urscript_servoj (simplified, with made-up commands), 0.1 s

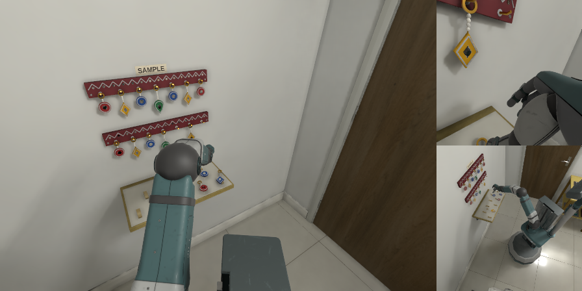R joints 91 41 87 -5 37, 84 -742 920, 36 -42 -84, -49 -85 22, 39, tips 15 10 124, 15 84 126, 6 44 74. Torso joints 537. Base. Head -86 32. Camera -54 84 1511, 6 -85 -53, -100 -7 0
servoj([1.5817, 0.7201, 1.5130, -0.0953, 0.6429])
rq_move(153)
set_thumb([0.015, 0.010, 0.124])
set_index([0.015, 0.084, 0.126])
set_middle([0.006, 0.044, 0.074])
set_torso([0.537])
set_base([0.000, 0.000, 0.0000])
set_head([-1.5010, 0.5546])

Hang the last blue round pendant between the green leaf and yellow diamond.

servoj([1.5905, 0.7896, 1.3692, 0.1775, 0.5320])
rq_move(152)
set_thumb([0.015, 0.009, 0.124])
set_base([0.000, 0.000, -0.0001])
set_head([-1.4990, 0.5551])
